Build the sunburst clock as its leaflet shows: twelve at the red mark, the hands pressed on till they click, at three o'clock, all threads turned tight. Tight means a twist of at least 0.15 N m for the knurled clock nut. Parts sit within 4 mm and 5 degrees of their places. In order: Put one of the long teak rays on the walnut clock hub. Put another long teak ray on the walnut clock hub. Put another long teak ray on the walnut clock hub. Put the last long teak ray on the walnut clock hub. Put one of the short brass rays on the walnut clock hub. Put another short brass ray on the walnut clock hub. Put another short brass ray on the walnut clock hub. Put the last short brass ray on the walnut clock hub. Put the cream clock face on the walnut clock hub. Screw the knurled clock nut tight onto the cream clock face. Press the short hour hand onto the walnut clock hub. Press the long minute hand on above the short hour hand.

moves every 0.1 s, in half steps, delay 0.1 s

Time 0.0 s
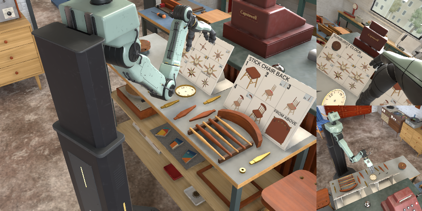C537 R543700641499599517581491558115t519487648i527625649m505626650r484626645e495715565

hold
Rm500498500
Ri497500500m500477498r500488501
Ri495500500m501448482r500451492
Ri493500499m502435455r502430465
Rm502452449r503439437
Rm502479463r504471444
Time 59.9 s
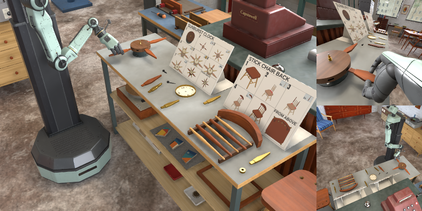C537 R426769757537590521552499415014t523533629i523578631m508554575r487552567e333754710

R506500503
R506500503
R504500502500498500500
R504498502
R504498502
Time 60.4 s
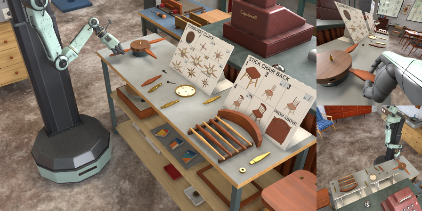C537 R427769757537591521553499415014t523533629i523578631m508554575r487552567e334754710

R504500502
R504500502
R504498502
R506498503
R508500503
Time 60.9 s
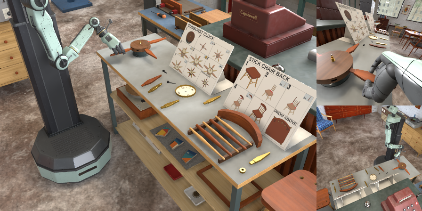C537 R428769758537591521553499415014t523533629i523578631m508554575r487552567e334754711

R507500505
R507500505
R507500505
R509500505
R509500505
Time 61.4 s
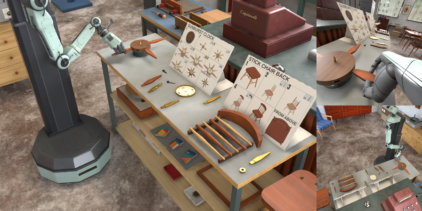C537 R430769759537591521553498415014t523533629i523578631m508554575r487552567e336753713

R507500505
R507500505
R506500503
R506498503t500506497i501492496r500500501
Rt501508497i502490496
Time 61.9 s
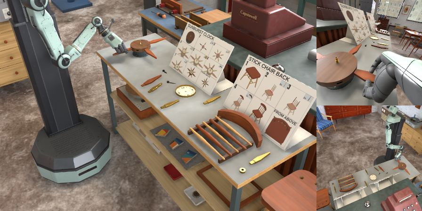C537 R432769760537591521553498415014t522533629i523578631m508554575r487552567e338753714

R500500500t501509496i502489495
Rt502510496i502488495
hold
R500500502
hold
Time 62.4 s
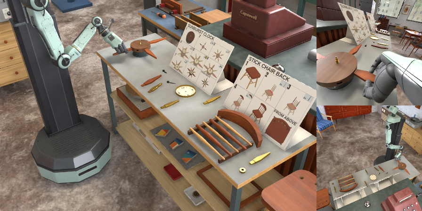C537 R432769760537590521553498415013t522534629i523578630m508554575r487552568e337753714

hold
Rt501507497i502491496
Rt500502499i500497499
Rt500499500i500501500
hold
Rt500498500
Ri500501500
Rt500496500i499503499
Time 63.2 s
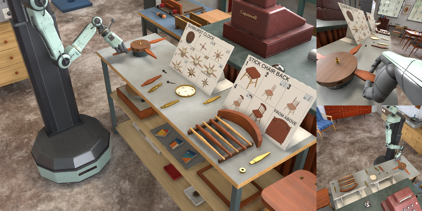C537 R432769760537590521553498415016t522532629i523579631m508554575r487552568e337753714

Rt500493500i499508499m500499504r500498503
Rm500498508r500497507
Rt500498500i499504500m500499510r500497508
Rm500499509r500498507
Rm500500506r500499505
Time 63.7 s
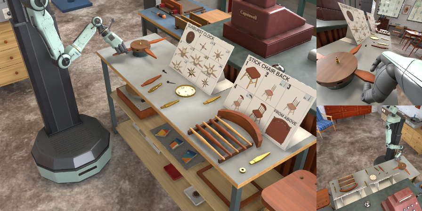C537 R432769760537591521553498415026t522525629i522587630m508552582r487549574e338753714

Rm500500504r500500504
Ri500499500
hold
R500496500
R502476496500500502500
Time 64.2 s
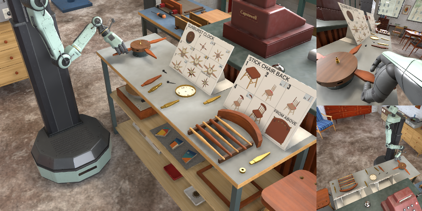C537 R432769760537591521553498415024t522526629i522586630m508552589r487548580e338753714

R507458489498500504500
R520462466493498507500
R533478441488496515500
R543492422486496519500
R550496417486496519500
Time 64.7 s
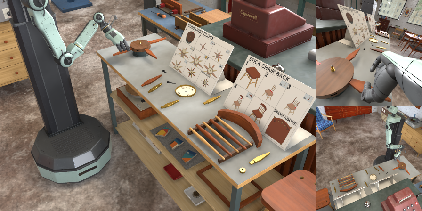C537 R437761751529594516555498416024t522526629i522586630m508552589r487548580e344752717

R550498415484494520500
R548498415484494520500
R548500413484496520500
R548500413482496520500
R550498415482496520500
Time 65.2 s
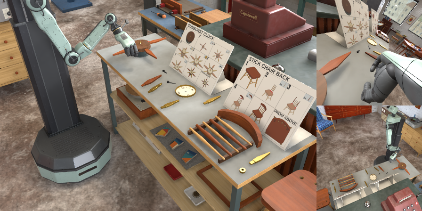C537 R449761729511599505559498419024t522526629i522586630m508552589r487548580e355749716

R550500415484494520500
R548506415484494518500
R548510415482496518500
R548518419482496518500
R547526421484494518500
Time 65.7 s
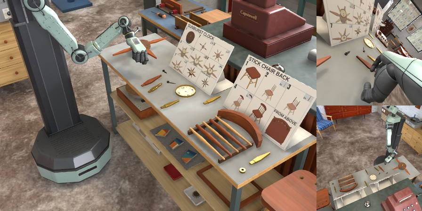C537 R463763702489599488564497423024t522526629i522586630m508552589r487548580e372743712

R545532423486494517500
R543534426486496515500
R533530439486496513500
R525522457489496509500
R515514478494498503500
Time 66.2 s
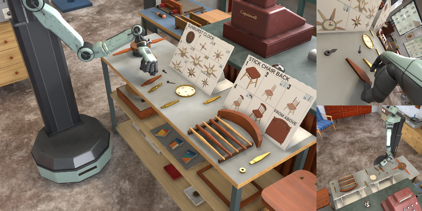C537 R473770684475594476567499426024t522526629i522586630m508552589r487548580e381738708

R507506491
R502502498498498500500
R500500500
hold
hold
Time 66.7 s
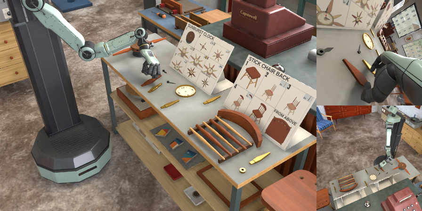C537 R475772680473592473568498427024t522526629i522586630m508552589r487548580e383737708

hold
R504516504
R507532507502500498500
R505536507
R504530504
R502526502
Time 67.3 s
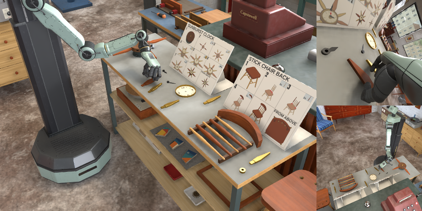C537 R476778682474593473568499427024t522526629i522586630m508552589r487548580e383737708

R500520500
R498512500
hold
hold
Rt501502500i500499500
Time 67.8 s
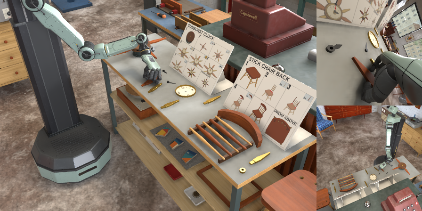C537 R476782682474593474568498427024t522527628i522586630m508552589r487548580e382738708

Rt501505500i501496500
hold
Ri500496500
Rt500502500i500496501
Ri500496501
Rt500502501i501496501
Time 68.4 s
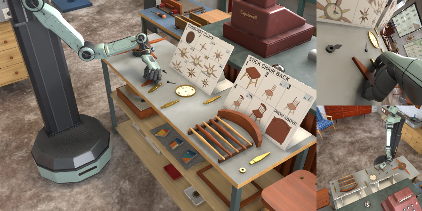C537 R476782682474593473568498427016t522532628i523581630m508552589r487548580e382738708

Rt500503500i501495500
Rt500499500i500500501
Rt500504498i500496498m500500499r500500499
Rt501509496i502491496m500500496r500500496
Rt501514495i502487494
R500502500m500500496r500500496
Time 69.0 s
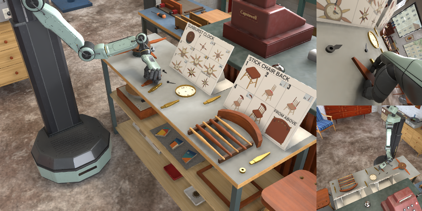C537 R476782682474593473568498427014t522533628i523579630m508552587r487549577e382738708

R500494500t501514494i502485494m500500496r500500497
R500482500m500500496r500500497
R500468498t501513495i502487495m500500496r500500497
R498460500t501508497i502491497m500500496r500501497
R500472500t500506498i501493498m500500496r500501497
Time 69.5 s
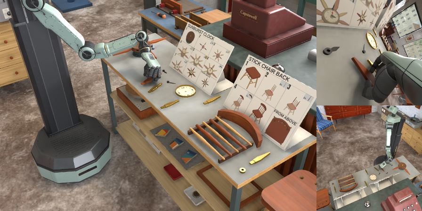C537 R476776682474593474568498427014t522533629i523579631m508552580r487549572e383737708

Rm500500497r500501497
Rm500501497r500501497
hold
R497496506500498500500m500501499r500502498
R488472537500490500500
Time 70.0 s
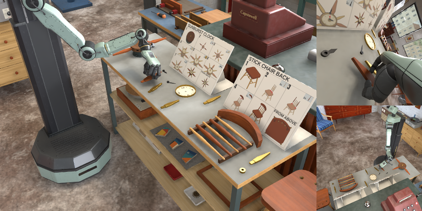C537 R476774682474593474568498427014t522533629i523579631m508553576r487550568e383737708

R478450570500480500500
R474438586500474500500t501507497i501493496
R474438588500474502500t501509497i502491496
R474442588500474502500t501510496i502490495
R474446590500474502500t501512495i502489495
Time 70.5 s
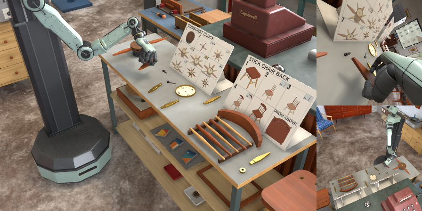C537 R470759704481593468583498445014t523533629i524578631m508554576r487552567e377740716

R473454592500472502500t501513494i502487494
R471462595500472502500t501515494i502486493
R469472597502472502500
R470478599502470500500
R470486601500470500500
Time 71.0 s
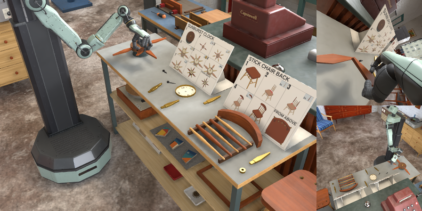C537 R463750727489593464594498466014t523533629i523578631m508554576r487552567e373741723

R468494603500470502500
R468498605502468502500
R468500605502468500500
R468502605502468500500
R468504603502468502500
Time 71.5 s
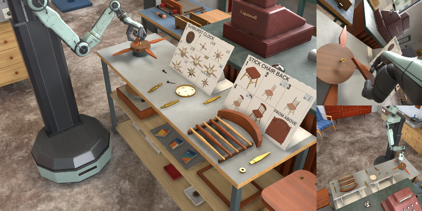C537 R453748758502593462600497499014t523533629i523578631m508554576r487552567e365742732

R470504603502468502500
R470506603502468500500
R468510603502468500500
R468514603502468500500
R470516599502470500500
